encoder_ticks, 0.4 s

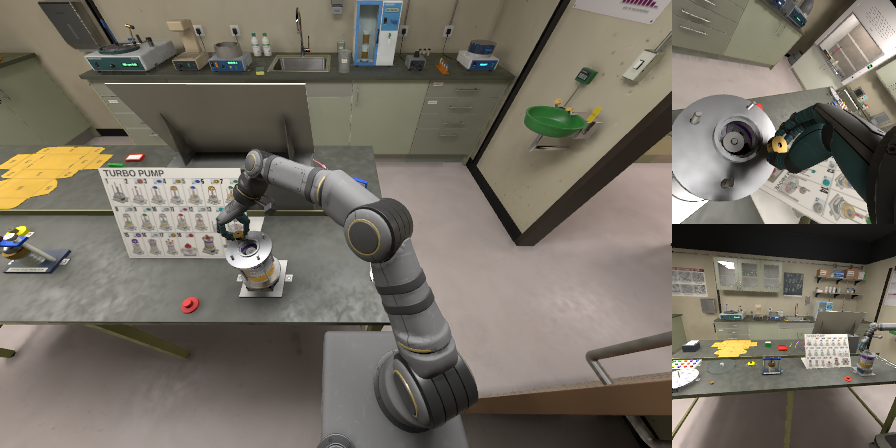R joints -21 44 33 63 16 63 -74, 391 427 198, -2 4 -100, -38 92 5, 20, tips 13 24 104, 20 56 105, 5 56 104. Torso joints 569. Base. Head 0 50. Camera 17 160 687, 64 0 -77, 0 -100 0
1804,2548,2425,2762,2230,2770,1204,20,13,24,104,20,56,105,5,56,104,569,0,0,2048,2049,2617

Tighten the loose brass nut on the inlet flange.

1666,2324,2239,3058,2175,2401,1735,5,14,40,99,19,48,103,5,50,102,569,0,0,2048,2049,2617
